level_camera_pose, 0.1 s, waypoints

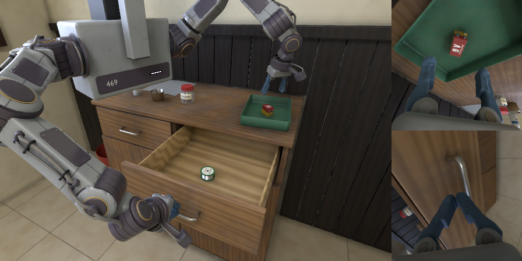R -64 447 396, 34 65 68, -29 76 -58, 0. L 281 269 788, -6 97 24, -96 0 -27, 59. Base. Camera 548, -1 48 88, 100 2 0
R484612349534565568471576442000 L570567447494597524404500473059 B500500500

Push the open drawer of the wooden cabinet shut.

L571561446493597525404500473072
